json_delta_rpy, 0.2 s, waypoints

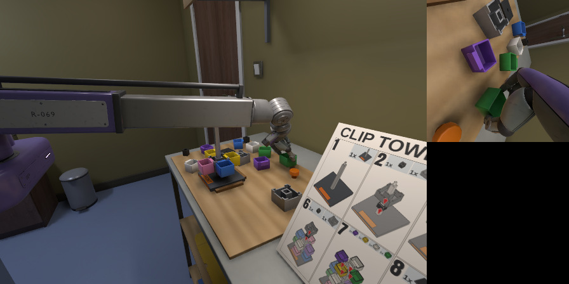R 921 -60 47, 49 -21 -85, 7 98 -20, 25, tips 16 16 122, 16 77 123, 7 34 81, -8 30 74, -17 31 65. Base. Camera 423 -634 395, 32 88 -34, 92 -37 -10

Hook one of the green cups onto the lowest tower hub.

{"arm": {"position": {"x": -14.5, "y": 9.8, "z": 31.0}, "rotation": {"roll": -0.1, "pitch": 1.6, "yaw": -7.5}, "grip": 0.10, "thumb": {"thumb_x": 0.8, "thumb_y": 13.4, "thumb_z": -2.6}, "index": {"index_x": 1.1, "index_y": -13.6, "index_z": -1.7}, "middle": {"middle_x": 0.0, "middle_y": -1.0, "middle_z": -4.0}, "ring": {"ring_x": 0.0, "ring_y": -1.0, "ring_z": -4.0}, "little": {"little_x": 1.0, "little_y": -1.1, "little_z": -4.0}}, "base": {"forward": 0.0, "left": -0.4, "turn_left": 0.0}}
